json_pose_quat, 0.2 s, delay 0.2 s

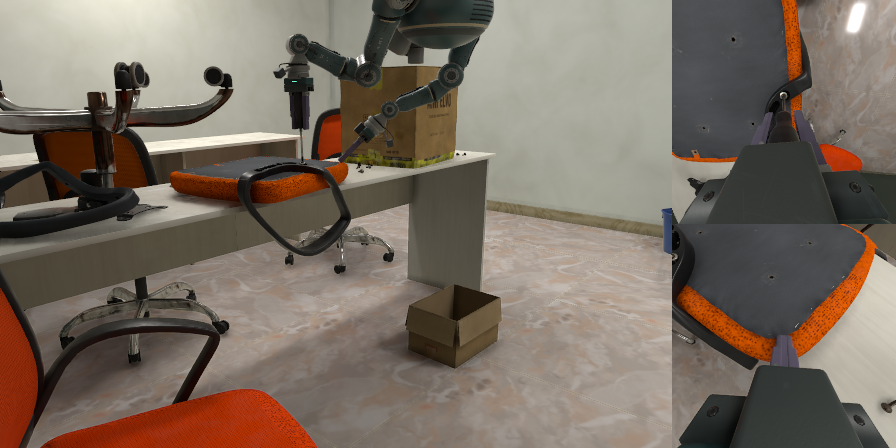R 305 131 832, 46 54 -71, 76 -65 0, 0. L 239 357 962, 0 -2 -100, -96 -28 0, 30. Camera -1031 1351 1075, 72 -64 -25, -67 -74 -1
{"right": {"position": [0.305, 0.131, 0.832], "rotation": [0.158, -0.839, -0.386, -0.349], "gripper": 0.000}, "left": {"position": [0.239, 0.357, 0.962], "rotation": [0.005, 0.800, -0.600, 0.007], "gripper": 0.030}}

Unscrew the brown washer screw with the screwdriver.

{"right": {"position": [0.304, 0.131, 0.822], "rotation": [0.154, -0.843, -0.387, -0.341]}, "left": {"position": [0.240, 0.355, 0.961], "rotation": [-0.001, 0.888, -0.460, -0.002], "gripper": 0.000}}
